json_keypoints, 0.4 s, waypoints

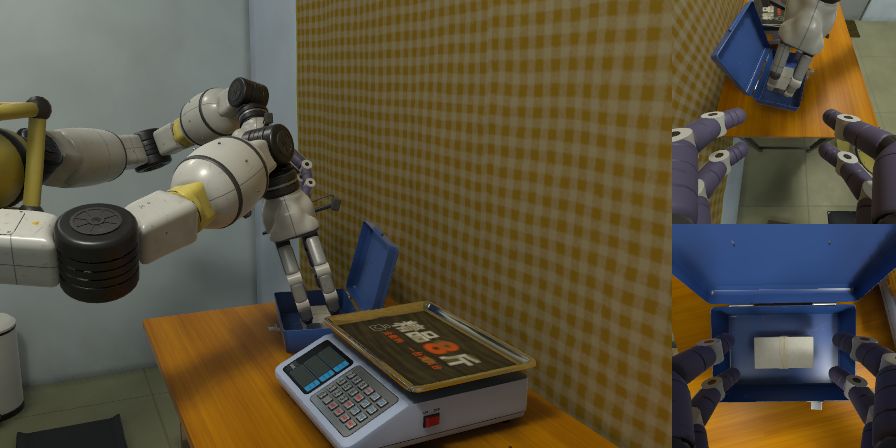R 753 229 82, 26 9 -96, 33 -95 0, 146, tips 30 -86 235, 29 86 235, -29 86 235, -29 -85 234. L 608 469 242, 35 -57 -74, -85 -53 0, 115, tips 29 70 235, 29 -70 235, -29 -71 235, -29 70 235. Camera 1043 -1175 559, -16 96 -22, 99 17 0
{"right": {"points": [721.7, 218.9, 197.5, 726.0, 307.8, 82.0, 780.1, 151.1, 82.3], "thumb": [29.6, -85.8, 234.9], "index": [29.5, 85.5, 234.5], "middle": [-29.5, 85.5, 234.5], "ring": [-29.5, -85.2, 234.5]}, "left": {"points": [566.0, 536.9, 330.9, 551.1, 433.1, 241.7, 665.6, 504.5, 241.6], "thumb": [29.5, 70.4, 235.0], "index": [29.5, -70.1, 234.7], "middle": [-29.5, -70.5, 234.6], "ring": [-29.5, 69.8, 234.7]}}

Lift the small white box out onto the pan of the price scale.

{"right": {"points": [722.5, 220.6, 186.0, 729.3, 305.2, 70.6, 779.1, 156.9, 70.9], "thumb": [29.6, -77.8, 234.9], "index": [29.5, 78.5, 234.5], "middle": [-29.5, 78.5, 234.5], "ring": [-29.5, -78.2, 234.5]}, "left": {"points": [565.7, 536.8, 331.1, 550.8, 432.9, 242.0, 665.4, 504.3, 241.8], "thumb": [29.5, 70.3, 235.0], "index": [29.5, -70.4, 234.8], "middle": [-29.5, -70.6, 234.5], "ring": [-29.5, 70.1, 235.3]}}
